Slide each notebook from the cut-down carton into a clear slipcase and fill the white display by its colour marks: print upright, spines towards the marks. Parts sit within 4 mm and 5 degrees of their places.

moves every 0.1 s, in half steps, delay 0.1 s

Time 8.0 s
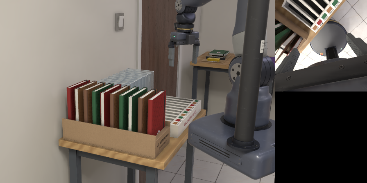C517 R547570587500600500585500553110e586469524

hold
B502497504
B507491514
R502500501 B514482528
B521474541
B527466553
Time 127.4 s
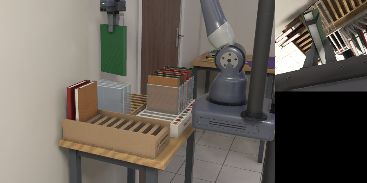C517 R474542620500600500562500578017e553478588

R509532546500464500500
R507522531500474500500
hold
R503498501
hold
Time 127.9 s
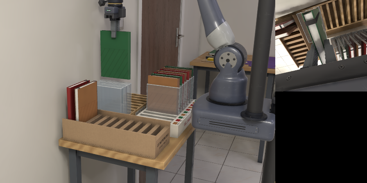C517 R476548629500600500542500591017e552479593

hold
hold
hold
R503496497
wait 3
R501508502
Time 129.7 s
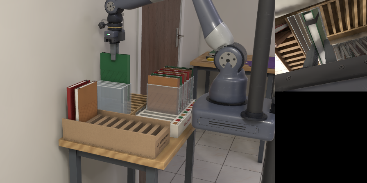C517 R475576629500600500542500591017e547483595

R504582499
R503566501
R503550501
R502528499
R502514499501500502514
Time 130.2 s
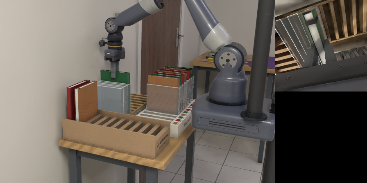C517 R475595629500600500542500591017e539488598

R502504499
hold
hold
hold
hold
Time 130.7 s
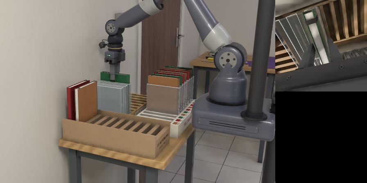C517 R475596629500600500542500591031e539489598

R504512499
R504524499
R504534499
R502536499
R503530501
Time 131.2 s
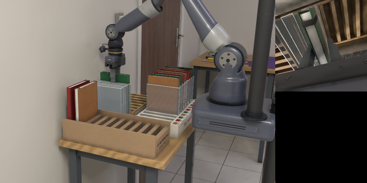C517 R476602628500600500542500591031e537491599

R503520501500500500490
R503508501
hold
R502500499
R502496499
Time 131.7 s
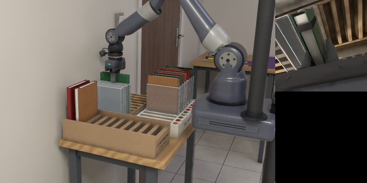C517 R476605629500600500542500591023e535493600

R502482499500500500497
R502460499
R504430499
R509410497
R530424489
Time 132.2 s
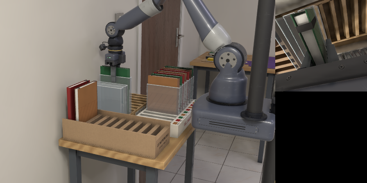C517 R476596628500600500542500591023e538490599

R556452477
R587478464
R607494456
R620500451
R619500452
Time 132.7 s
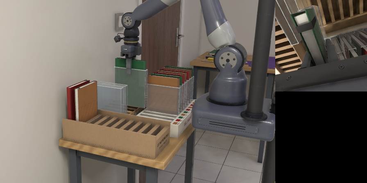C517 R496588619499600500542500591023e555478591

R617500452
R611500454
R589500463
R561500475
R532498488
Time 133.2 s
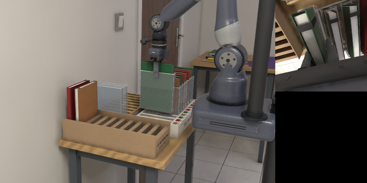C517 R524588607499600500542500591023e577470581

hold
hold
hold
hold
hold
hold
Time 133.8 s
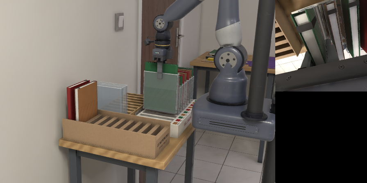C517 R526588606500600500542500591023e580469580

R498498501
hold
hold
hold
R503508501
R503520501
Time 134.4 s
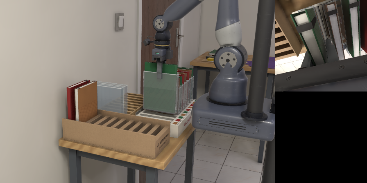C517 R526589606500600500542500591023e579470580

R503522501
R501518502
R502524499
R502536499
R500544500
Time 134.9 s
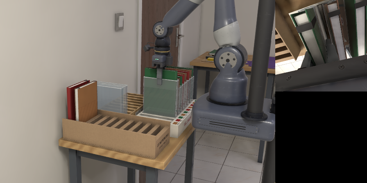C517 R526596606500600500542500591023e574471583

R500542500
R502530499
R502518499500500500505
hold
hold
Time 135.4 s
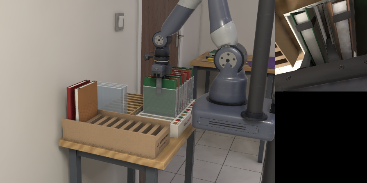C517 R526606606500600500542500591028e564473587

R501498502
R501500502
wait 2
R502478499
R502450499
R502418499
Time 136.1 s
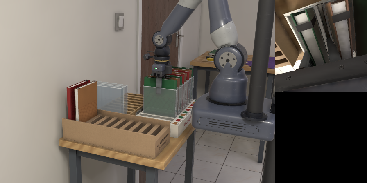C517 R526604607500600500542500591028e566473586

R497398499
R485406495500508500500
R469434490500518500500
R438466482500534500500
R409490474498548501500
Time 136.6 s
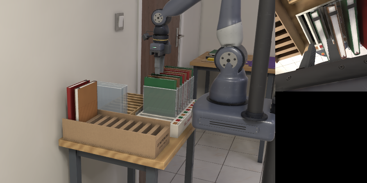C517 R523581605499600501548500588028e583469578

R390502468498558501500
R385504466498562501500
R385506466499562503500
R383506467499564503500
R383506467499564503500
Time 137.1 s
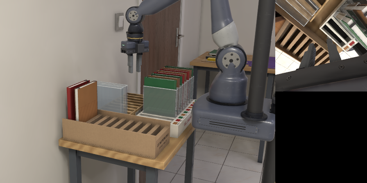C517 R494581597499600501585500552028e562473581

R385506466499562503500
R382506465499564503500
R382506465499564503500
R383506467499564503500
R393504469499558503500
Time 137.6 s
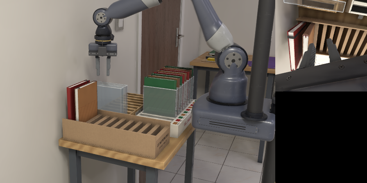C517 R462583588499600501600501495028e538486579

R416502476501546502500
R445502484501532502500
R472500493499518503500
R494498500
hold
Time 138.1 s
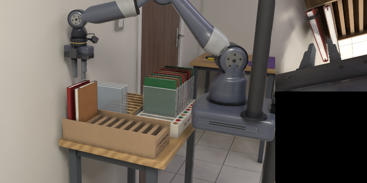C517 R442584582499600501591502459028e523499577

hold
R503500501500500500500
hold
R501506502
R500522504
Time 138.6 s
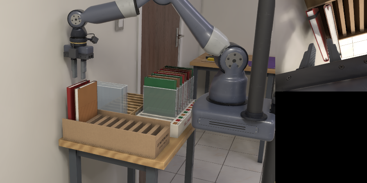C517 R442584582498600501591502458028e523499577

R500540504
R501550502
R503544501
R503532501
R503516501500500500484
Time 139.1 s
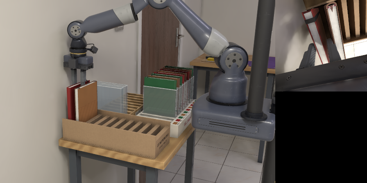C517 R441595583499600501591502458028e520502577

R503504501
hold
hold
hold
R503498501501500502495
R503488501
